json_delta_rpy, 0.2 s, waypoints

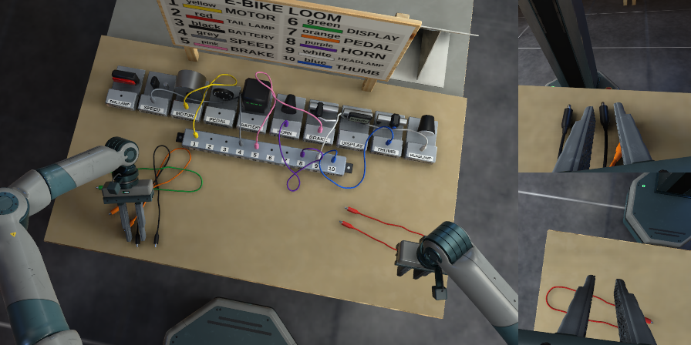R 448 -400 1032, -18 0 -98, 0 100 0, 28. L 418 318 840, -77 -19 -61, -24 97 0, 28. Base. Camera 340 -67 2308, 22 5 -98, 19 -98 -1

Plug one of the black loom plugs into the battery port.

{"right": {"position": {"x": -0.1, "y": 0.0, "z": -0.1}}, "left": {"position": {"x": -1.6, "y": -0.2, "z": -3.8}, "rotation": {"roll": 0.0, "pitch": 0.1, "yaw": -0.1}, "grip": 0.00}, "base": {"forward": 0.2, "left": 0.8, "turn_left": 0.0}}
